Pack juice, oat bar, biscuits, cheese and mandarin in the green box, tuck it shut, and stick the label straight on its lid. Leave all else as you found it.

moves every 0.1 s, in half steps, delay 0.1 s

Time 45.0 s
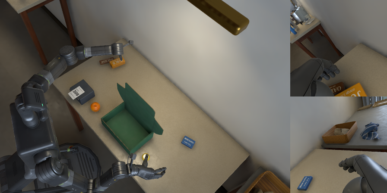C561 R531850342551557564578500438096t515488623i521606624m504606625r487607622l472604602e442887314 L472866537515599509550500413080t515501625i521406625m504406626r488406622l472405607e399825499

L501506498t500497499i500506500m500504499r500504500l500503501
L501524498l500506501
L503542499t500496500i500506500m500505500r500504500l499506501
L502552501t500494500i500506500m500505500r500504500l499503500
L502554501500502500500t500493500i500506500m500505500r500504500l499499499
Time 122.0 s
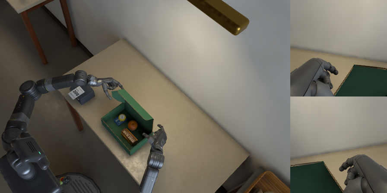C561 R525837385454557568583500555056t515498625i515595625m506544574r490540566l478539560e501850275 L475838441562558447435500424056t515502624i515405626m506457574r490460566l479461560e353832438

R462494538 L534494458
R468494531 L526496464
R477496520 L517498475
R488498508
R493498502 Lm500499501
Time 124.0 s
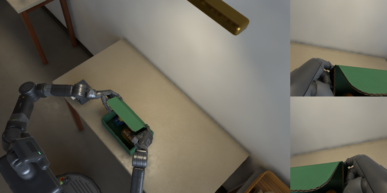C561 R508843385456557569584499555057t515498625i516597625m507543574r490540566l478539560e497857271 L473843424562557447435501424057t515502624i516403625m506456575r490460566l479461560e350835438

R480530483509500489500 L483530483510500488500i499505501
R482534484513500485500m499501502 L483532483513500485500
R483534486514500483500i498495501 L485530484514500483500
R485536487516500482500 L486532485516500482500i498504500
R486536488516500482500 L488534487516500482500i498504500
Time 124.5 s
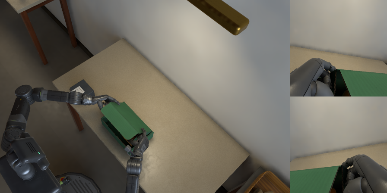C561 R503850381462554575583485554056t515498625i516595625m506543574r490540566l478539560e492864262 L469850420568555452436515425056t515502624i516404626m505457574r490460566l479461560e343841436

R485538490516500482500 L489536488516500482500
R488536492513500482500i498497500 L491534489516500482500m501499501
R491526495508500488500 L495524493
L500512497504500495500
R499504502500498500500m501501501 L503504500
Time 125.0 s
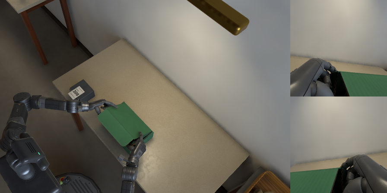C561 R501857379470550581579466550056t515498625i515595625m506543574r490540566l478539560e485871255 L467857418576550459439534428056t515502624i515405626m506456574r490460566l479461560e338852430

R500504503i497497501
Li499502500
Lm500500502
R510502495i499496500
R524500481
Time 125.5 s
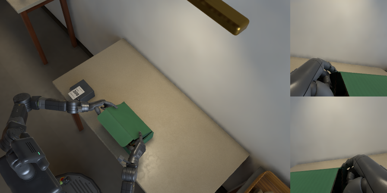C561 R501857379470550581579465551057t515498625i514596626m507544574r490540566l478539560e485871255 L467857418577549459439534428056t515502624i515405625m506456574r490460566l479461560e338853430

R538496464
R545488451i500498500m499500501 Li499501500
R545466444493494502500m499499499
R545432444483488504500i501502500
R529404469471478506500i501503500
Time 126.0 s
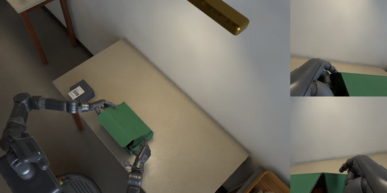C561 R508855371468551580578467553055t515498625i514592626m506544575r490540566l478539560e489861246 L467857418577549459439534428055t515502624i515406625m506456574r490460566l479461560e338853430

R495396512459468507500
R449416556455464509500
R414450587461470509500 Li500501500m499500501
R398484603468476507500 Li500501500
R394504604473480503500 Li500500501
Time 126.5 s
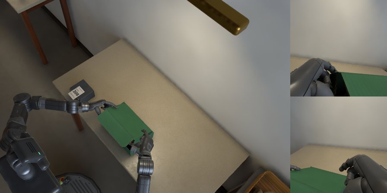C561 R503836375448568551565492576056t515498625i515595626m506543574r490540566l478539560e503842262 L467857418577550459439534428055t515502624i515405625m506456574r490460566l479461560e338853430

R395510600479484503500e501478630 Li499500500
R397512599479486503500
R411510585482488503500 Li500501500
R427508569487490502500
R454506542493494502500 Lm501500501
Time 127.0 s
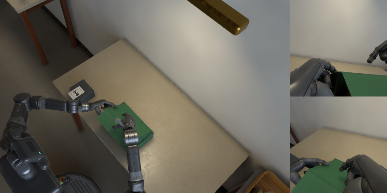C561 R478839399440575528553510585056t515498625i515595626m506543574r490540566l478539560e503837294 L467858419576550459439534428056t515502624i515404625m505456574r490460566l479461560e338853430

R479502519
hold
R501498496500500500500
hold
hold
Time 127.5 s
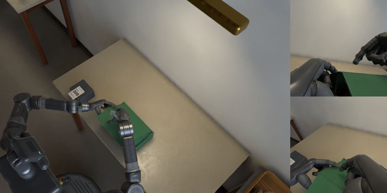C561 R472840405439575524550514586056t515498625i515595626m506543574r490540566l478539560e501836302 L467858419576550459439534428056t515502624i515404626m506456574r490460566l479461560e338853430

Li499501500
hold
R501498496
R502498494
hold
Li500502500m500501501
hold
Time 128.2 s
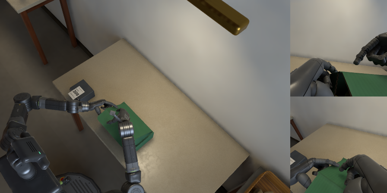C561 R472840405439575524550514586056t515498625i515595626m506543574r490540566l478539560e501836301 L467858419576550459439534428055t515502624i515405625m506457574r490460566l479461560e338853430

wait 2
Rt500499500i501502500m500500504r500500501 Lm499500501
Rt500496500i503506500m500503521r500499513l501499504
Rt500492499i505508499m498523542r499511539l501500525 Lm499499500
Rt500492498i505508498m498555544r495546553l497524545 Li499501500
Rt500494499m499553529r498564540l492558539
Rm501536508r499554515l492563517
